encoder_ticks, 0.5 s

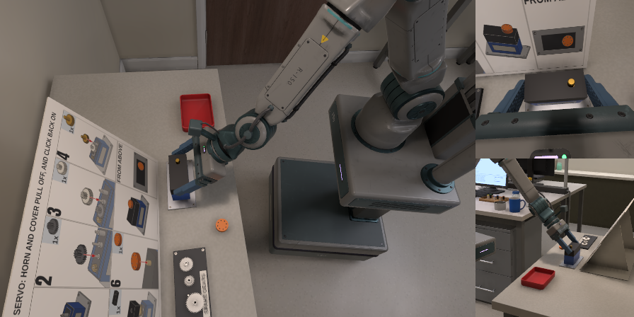R joints -12 29 17 118 -125 20 -49, 611 225 70, 70 14 -70, 20 -98 0, 89. Torso joints 424. Camera 512 528 688, -5 -50 -87, -99 -5 9
1912,2374,2243,3391,630,2281,1493,89,424

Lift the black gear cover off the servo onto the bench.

1889,2347,2215,3386,688,2254,1443,79,424
